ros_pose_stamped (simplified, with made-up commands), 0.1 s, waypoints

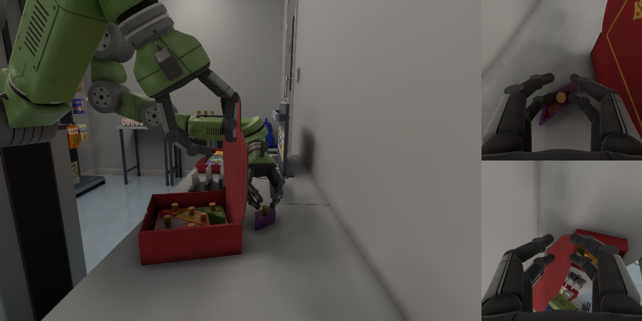R 541 -210 1029, 37 38 -85, -80 -33 -50, 24, tips 18 -20 146, 18 20 147, -18 20 147, -18 -20 146. L 595 64 826, 25 -71 -66, -94 -34 0, 23, tips 18 20 147, 18 -20 147, -18 -20 147, -18 20 146. Base. Camera 654 -579 1083, -19 96 -23, 98 20 1
right_pose: {position: {x: 0.5405, y: -0.2100, z: 1.0290}, orientation: {x: -0.813, y: 0.512, z: -0.060, w: 0.269}}
right_gripper: {position: 0.0238}
right_thumb: {thumb_x: 0.0184, thumb_y: -0.0197, thumb_z: 0.1463}
right_index: {index_x: 0.0184, index_y: 0.0200, index_z: 0.1467}
right_middle: {middle_x: -0.0184, middle_y: 0.0205, middle_z: 0.1465}
right_ring: {ring_x: -0.0184, ring_y: -0.0203, ring_z: 0.1465}
left_pose: {position: {x: 0.5946, y: 0.0643, z: 0.8259}, orientation: {x: 0.745, y: -0.523, z: 0.338, w: 0.238}}
left_gripper: {position: 0.0232}
left_thumb: {thumb_x: 0.0184, thumb_y: 0.0196, thumb_z: 0.1467}
left_index: {index_x: 0.0184, index_y: -0.0196, index_z: 0.1465}
left_middle: {middle_x: -0.0184, middle_y: -0.0203, middle_z: 0.1467}
left_ring: {ring_x: -0.0184, ring_y: 0.0200, ring_z: 0.1463}
base: {forward: 0.0000, left: 0.0000, turn_left: 0.000}

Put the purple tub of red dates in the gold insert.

right_pose: {position: {x: 0.5408, y: -0.2102, z: 1.0289}, orientation: {x: -0.813, y: 0.512, z: -0.061, w: 0.269}}
right_thumb: {thumb_x: 0.0184, thumb_y: -0.0198, thumb_z: 0.1463}
right_index: {index_x: 0.0184, index_y: 0.0199, index_z: 0.1459}
right_middle: {middle_x: -0.0184, middle_y: 0.0206, middle_z: 0.1471}
right_ring: {ring_x: -0.0184, ring_y: -0.0204, ring_z: 0.1464}
left_pose: {position: {x: 0.5947, y: 0.0641, z: 0.8210}, orientation: {x: 0.743, y: -0.526, z: 0.338, w: 0.239}}
left_gripper: {position: 0.0228}
left_thumb: {thumb_x: 0.0184, thumb_y: 0.0195, thumb_z: 0.1470}
left_index: {index_x: 0.0184, index_y: -0.0193, index_z: 0.1468}
left_middle: {middle_x: -0.0184, middle_y: -0.0201, middle_z: 0.1468}
left_ring: {ring_x: -0.0184, ring_y: 0.0198, ring_z: 0.1467}
base: {forward: -0.0003, left: 0.0004, turn_left: 0.000}
